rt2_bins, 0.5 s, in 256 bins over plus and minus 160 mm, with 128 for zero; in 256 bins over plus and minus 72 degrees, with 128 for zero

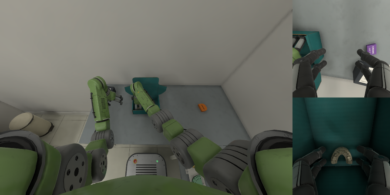R 557 68 18, 0 0 -100, -100 -1 0, 79, tips 18 -47 147, 18 48 146, -18 49 147, -18 -50 146. L 520 248 137, 14 -13 -98, 0 99 -14, 79, tips 18 48 147, 18 -47 146, -18 -48 146, -18 48 146. Base. Head 0 55. Camera 106 2 799, 57 0 -82, 0 -100 0

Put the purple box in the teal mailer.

0 128 128 179 128 128 128 94 128 128 128 128 128 128 128 126 128 128 129 128 124 145 118 132 126 82 93 128 128 128 128 128 128 128 128 128 128 128 128 128 128 128 128 128
